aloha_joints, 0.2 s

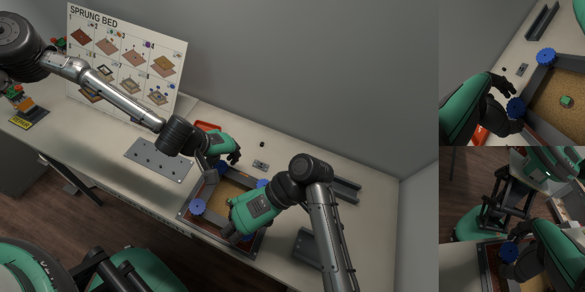R joints 82 48 -73 93 117 -107 -104, 414 -188 57, 0 1 -100, -90 43 0, 49, tips 15 15 124, 24 78 125, 6 78 125, -10 40 66, -21 39 60. L joints 112 24 -109 106 62 -60 78, 509 -33 57, 2 -1 -100, -96 27 -2, 49, tips 14 -15 124, 24 -79 126, 6 -79 125, -10 -41 66, -21 -39 60. Torso joints 252. Base. Camera 257 -211 603, 45 34 -83, 65 -76 4
[1.961, 0.420, -1.911, 1.849, 1.079, -1.052, 1.362, 0.51, 0.014, -0.015, 0.124, 0.024, -0.079, 0.126, 0.006, -0.079, 0.125, -0.010, -0.041, 0.066, -0.021, -0.039, 0.060, 1.426, 0.845, -1.274, 1.622, 2.035, -1.876, -1.818, 0.51, 0.015, 0.015, 0.124, 0.024, 0.078, 0.125, 0.006, 0.078, 0.125, -0.010, 0.040, 0.066, -0.021, 0.039, 0.060, 0.252, 0.000, 0.000, 0.000]

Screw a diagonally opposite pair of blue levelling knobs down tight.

[1.962, 0.419, -1.909, 1.852, 1.081, -1.055, 1.362, 0.42, 0.015, -0.017, 0.124, 0.024, -0.074, 0.125, 0.006, -0.074, 0.125, -0.010, -0.041, 0.066, -0.021, -0.039, 0.060, 1.427, 0.845, -1.273, 1.621, 2.036, -1.877, -1.816, 0.41, 0.015, 0.019, 0.124, 0.024, 0.074, 0.125, 0.006, 0.075, 0.125, -0.010, 0.041, 0.065, -0.021, 0.039, 0.060, 0.252, 0.000, 0.000, 0.000]
